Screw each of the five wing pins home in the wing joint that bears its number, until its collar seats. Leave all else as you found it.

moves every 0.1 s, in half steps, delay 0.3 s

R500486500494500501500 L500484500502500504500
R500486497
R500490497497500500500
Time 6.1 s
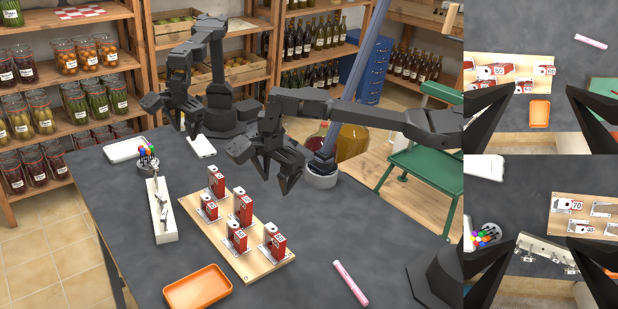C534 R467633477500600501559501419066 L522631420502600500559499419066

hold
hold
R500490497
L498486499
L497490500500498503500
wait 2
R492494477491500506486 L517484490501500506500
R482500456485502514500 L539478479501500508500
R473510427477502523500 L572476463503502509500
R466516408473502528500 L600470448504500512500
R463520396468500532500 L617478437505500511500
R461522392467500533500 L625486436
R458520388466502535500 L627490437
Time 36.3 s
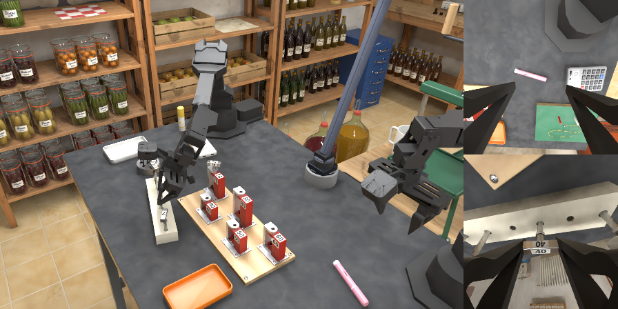C534 R450666449450586492508495400039 L580632392497600502559504419066

R496438492490500500500
R496420492
R496404492
R497396493
R499398494
R509408497489494502500
R526416498492486501500
R547424496491474503500
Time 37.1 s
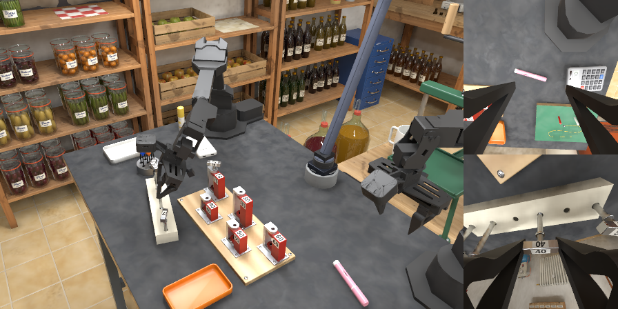C534 R450660449450586492508495400039 L580632392497600502559504419066

R565434494492464501500
R576440492490458500500
R578442493490456500500
R577442495489456502500
R576444497489456502500
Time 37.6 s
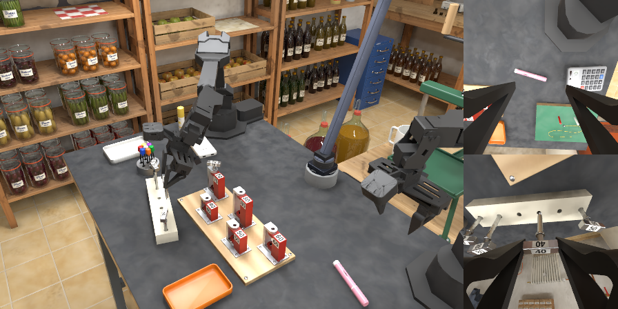C534 R456652449451586485521495402039 L580632392497600502559504419066

R576444497490456500500
R574446498490456500500
R573448497490458500500
R570450498490460500500
R556460497492470501500
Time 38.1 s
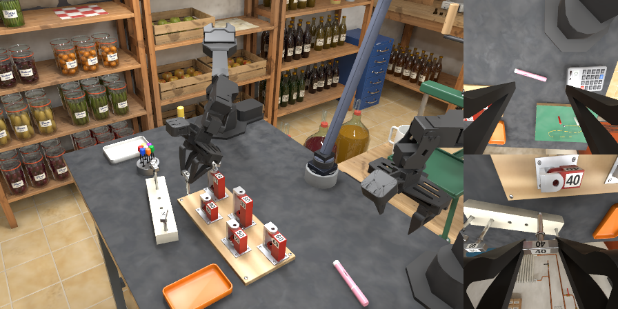C534 R471648449458586471550495413039 L580632392497600502559504419066

R536472498
hold
hold
hold
hold
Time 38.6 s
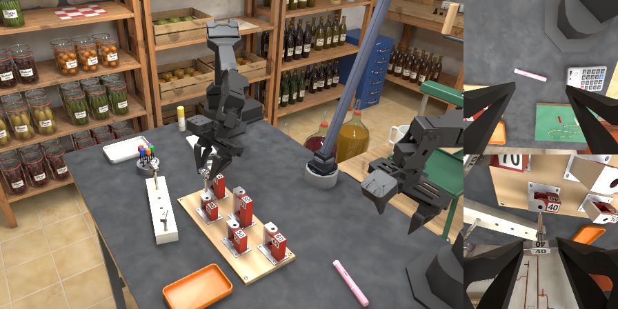C534 R482647449465586462567495426039 L580632392497600502559504419066

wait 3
R500478497
R500490497
R500496500
R500498500
R501498498492500501500
R500496497490500500500
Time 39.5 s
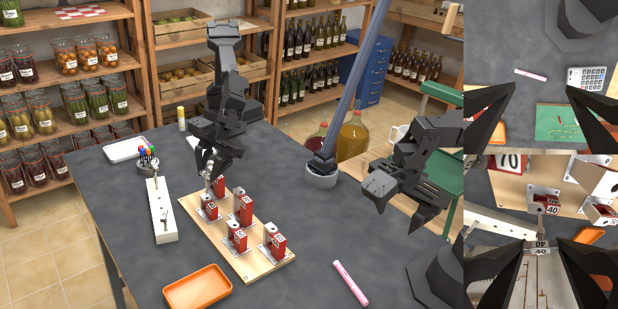C534 R482649449465585462567495426039 L580632392497600502559504419066

R501498496490498500500
R502496497
R502490497492498501500
hold
hold
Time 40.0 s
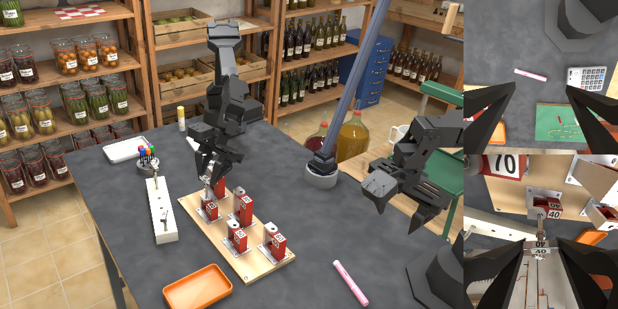C534 R482653449465585460567493426039 L580632392497600502559504419066

hold
R499496492498498499500
R498512489504500498500
R498528489
R499536492503500500500
R499528494
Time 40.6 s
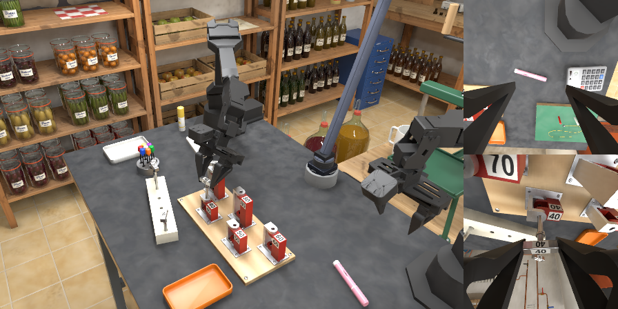C534 R482654449464584459567493426039 L580632392497600502559504419066

R499522494
R499512494
hold
hold
R499492494508500489513
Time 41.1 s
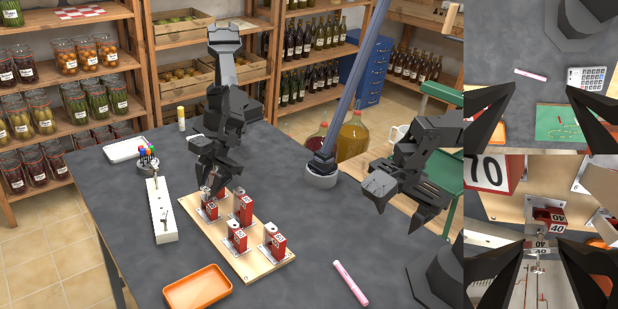C534 R482661449465586462567495426039 L580632392497600502559504419066

R500482493518500478500
R500478493526502469500
R497474493527504468500
R499480494528504466500
R501486496530502465500
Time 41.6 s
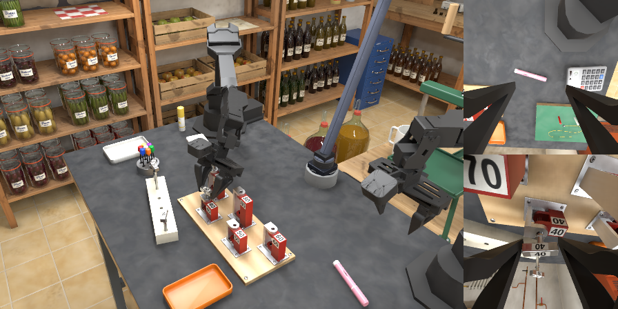C534 R482662449468589466568496427050 L580632392497600502559504419066

R502486497530502465500
R504484501530502465500
R513482516529502469500
R522480535527500472500
R520480545524500473500
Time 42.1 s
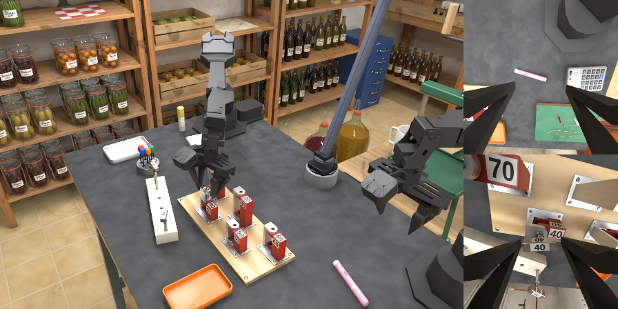C534 R482661449489599488567498426052 L580632392497600502559504419066

R508482545520500475500
R481480523510500485500
R458478497496502499500
R441478466480502515500
R431476445468500524500
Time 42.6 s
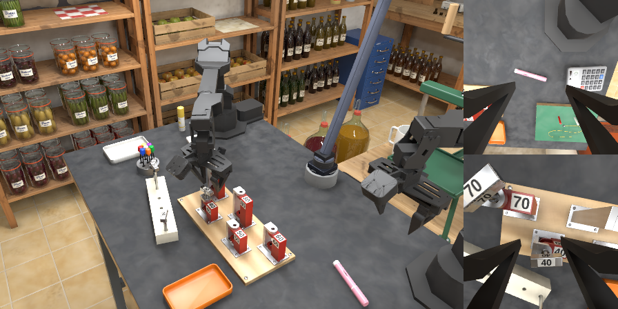C534 R485661456509599508567500425052 L580632392497600502559504419066

R425476440466502528500
R407474448467506526500
R430480461476508520500
R464484475
R494488505500506497500
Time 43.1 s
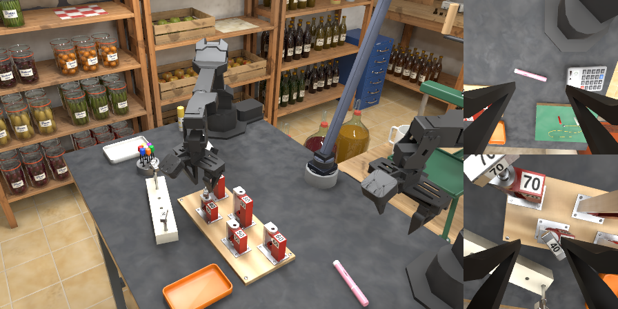C534 R479660452503600501569499427052 L580632392497600502559504419066

R520490534515500481500
R542492559528500471500
R559492570534498465500
R593488562530492467500
R609482547522490472500
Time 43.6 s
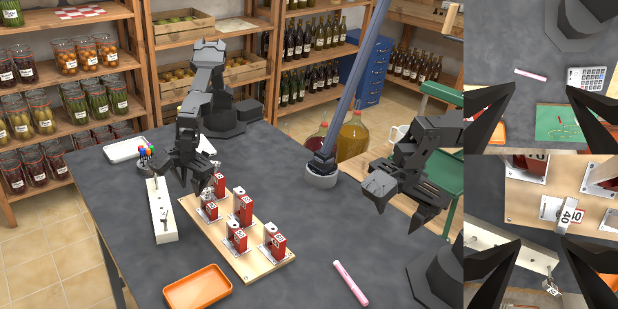C534 R472660450498600496566499424052 L580632392497600502559504419066

R580480532
R536478518500492493500
R500476486484494509500
R478470451468498522500
R458466427458500532500
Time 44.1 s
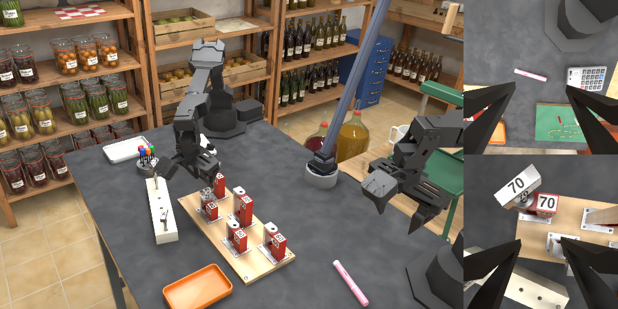C534 R481661461516597516564502423052 L580632392497600502559504419066

R429462416452508537500
R404464428457510534500
R396466447466510528500
R427468461474508521500
R464470475
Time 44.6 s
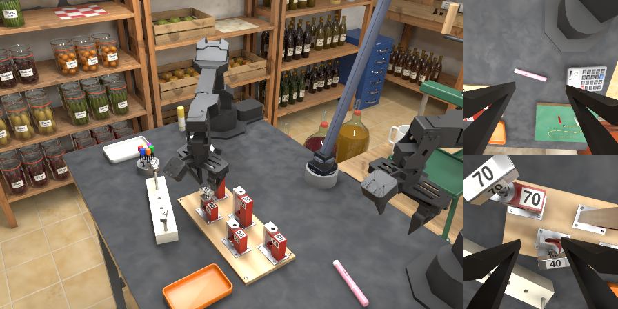C534 R482662455505600505569500428053 L580632392497600502559504419066

R494470501497504498500
R521470529513500482500
R543472554525498471500
R565478565530496465500
R596480555526492467500
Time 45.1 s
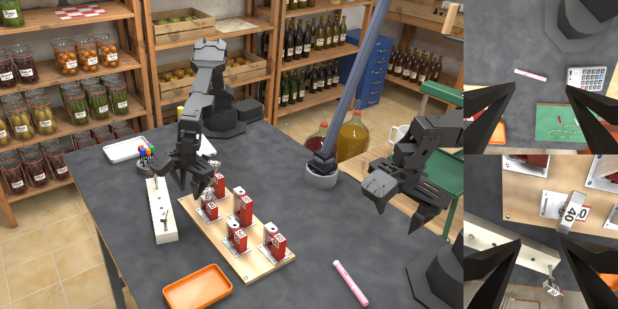C534 R471662448493599492566499425052 L580632392497600502559504419066

R608482544522492472500
R584482534515490479500
R543480523
R513478492492492501500
R487470459474498516500
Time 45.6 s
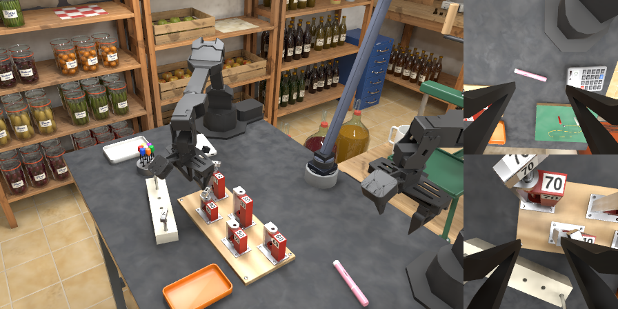C534 R477662459512599512563502423052 L580632392497600502559504419066

R462468435462500527500
R439464419454504534500
R409464427456508535500
R395466441463510533500
R419468456470510525500
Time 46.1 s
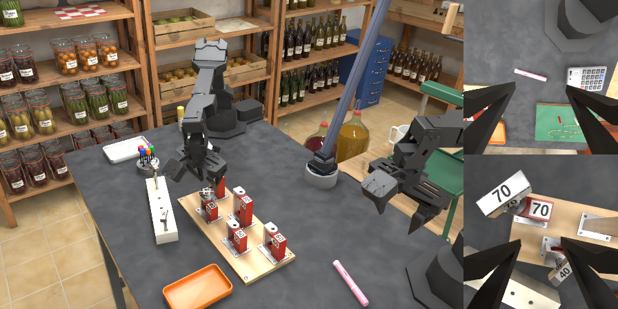C534 R483663459511599511569501427052 L580632392497600502559504419066

R456470472
R487468501494506498500
R517468531511502481500
R542474556523498470500
R562478568531496466500
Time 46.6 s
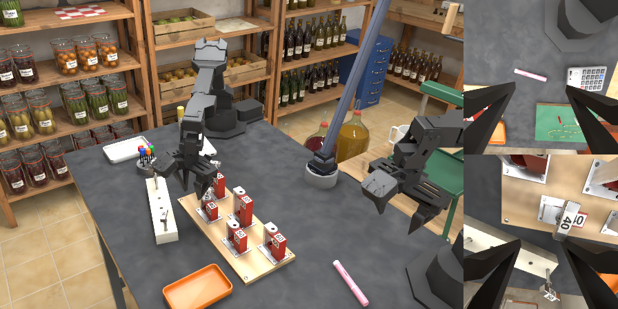C534 R472662448493599492567499426052 L580632392497600502559504419066

R594478558527492468500
R604478546522492472500
R578478535515490479500
R540478523
R516474491492492501500
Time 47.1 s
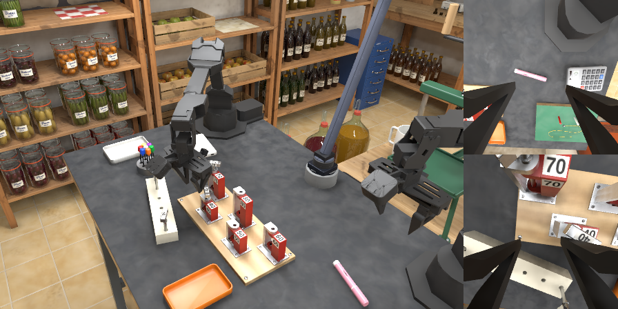C534 R474663458508599508563502422052 L580632392497600502559504419066

R490468459474498516500
R464464433462502527500
R439460419454504534500
R413462425456506535500
R400466438461508531500
